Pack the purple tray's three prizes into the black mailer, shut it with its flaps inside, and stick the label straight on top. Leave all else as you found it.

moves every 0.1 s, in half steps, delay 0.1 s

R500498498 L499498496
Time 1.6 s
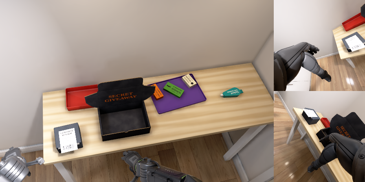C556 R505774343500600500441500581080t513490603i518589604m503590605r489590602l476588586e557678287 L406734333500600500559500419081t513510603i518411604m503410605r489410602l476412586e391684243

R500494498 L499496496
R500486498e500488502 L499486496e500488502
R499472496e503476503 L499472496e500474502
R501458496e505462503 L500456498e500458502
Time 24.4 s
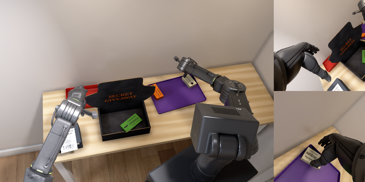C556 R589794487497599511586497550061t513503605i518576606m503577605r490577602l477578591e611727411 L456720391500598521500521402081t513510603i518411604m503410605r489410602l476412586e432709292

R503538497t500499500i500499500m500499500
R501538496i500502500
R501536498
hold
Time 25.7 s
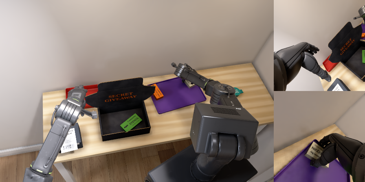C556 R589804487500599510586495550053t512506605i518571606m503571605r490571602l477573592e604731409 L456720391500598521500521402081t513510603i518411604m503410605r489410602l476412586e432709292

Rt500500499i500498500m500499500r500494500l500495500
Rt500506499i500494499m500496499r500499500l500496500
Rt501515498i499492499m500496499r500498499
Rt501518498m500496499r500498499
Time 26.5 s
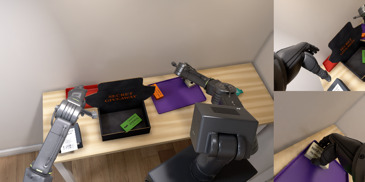C556 R589801487500599511586495550045t513509605i518567605m503567605r490567602l477564592e606729410 L456720391500598521500521402081t513510603i518411604m503410605r489410602l476412586e432709292

R484430459504480509500e583460496
R474454438505468513500t499517498i500490499e590464488
R466474422506460517500t500516498i500491499
R462484415505456519500m500494499
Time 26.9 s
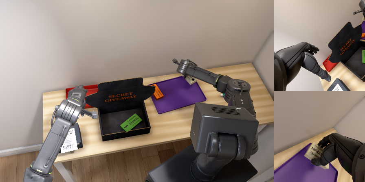C556 R586789482495599513581496558045t512509605i518566605m503566605r490567602l477561592e619723410 L456720391500598521500521402081t513510603i518411604m503410605r489410602l476412586e432709292

R460486413505456519500
R458486414505456519500
R458488412507454519500t500515498i500492499m500495499r500499500
R460488413507454521500
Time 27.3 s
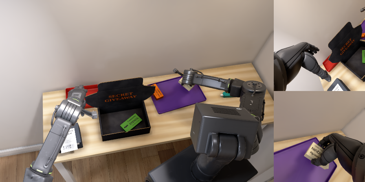C556 R579787468482597514565501576045t512509605i518566606m503566605r490567602l477561592e633719405 L456720391500598521500521402081t513510603i518411604m503410605r489410602l476412586e432709292

R460490413507454521500
R458488414505454521500
R458488414507454519500
R458488414507454519500
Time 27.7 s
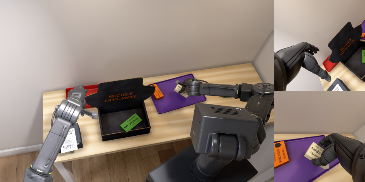C556 R572785455468594512543503590045t512509605i518566606m503566605r489567602l477561592e641716401 L456720391500598521500521402081t513510603i518411604m503410605r489410602l476412586e432709292

R458490414507454519500
R458490415507454521500
R457490416507454521500
R453488419507454521500
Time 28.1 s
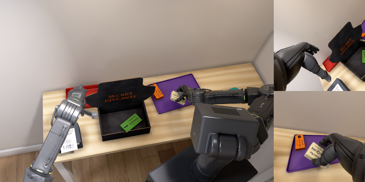C556 R565783441456590506518502598045t512509605i518566606m503566605r489567602l477561592e647713397 L456720391500598521500521402081t513510603i518411604m503410605r489410602l476412586e432709293

R440490424506454517500
R426492434506458509500e482518511
R406494443508460498500
R388494454512464489500
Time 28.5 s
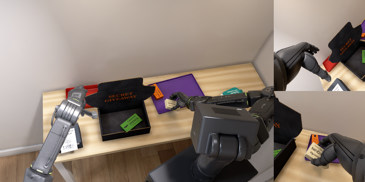C556 R555782428448585497492499600045t512509605i518566606m503566605r489567602l477561592e648713396 L456720391500598521500521402081t513510603i518411604m503410605r489410602l476412586e432709293

R373496461512464481500
R364498466513466478500e386562549
R358498467513466476500e370554551
R356496470513468478500e361544545
